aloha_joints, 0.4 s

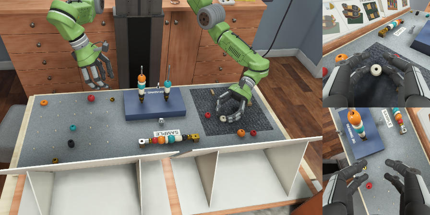R joints 12 -19 86 45 76 -135 66, 520 -185 162, 15 39 -91, 94 -34 0, 39, tips 18 -27 147, 18 28 147, -18 27 147, -18 -27 146. L joints 31 8 41 28 91 -91 20, 624 265 36, 57 -68 -46, -77 -64 0, 27, tips 18 22 147, 18 -21 147, -18 -22 147, -18 23 147. Torso joints 800. Base. Camera 1249 -132 757, -69 16 -71, 16 99 6
[0.538, 0.144, 0.709, 0.497, 1.594, -1.586, 0.340, 0.21, 0.018, 0.022, 0.147, 0.018, -0.021, 0.147, -0.018, -0.022, 0.147, -0.018, 0.023, 0.147, 0.214, -0.333, 1.494, 0.785, 1.323, -2.348, 1.155, 0.31, 0.018, -0.027, 0.147, 0.018, 0.028, 0.147, -0.018, 0.027, 0.147, -0.018, -0.027, 0.146, 0.800, 0.000, 0.000, 0.000]

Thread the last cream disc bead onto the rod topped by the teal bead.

[0.536, 0.147, 0.706, 0.495, 1.584, -1.582, 0.342, 0.08, 0.018, 0.013, 0.147, 0.018, -0.012, 0.147, -0.018, -0.014, 0.147, -0.018, 0.016, 0.147, 0.213, -0.329, 1.491, 0.782, 1.322, -2.348, 1.155, 0.30, 0.018, -0.027, 0.147, 0.018, 0.028, 0.147, -0.018, 0.027, 0.147, -0.018, -0.027, 0.147, 0.799, 0.000, 0.000, 0.000]
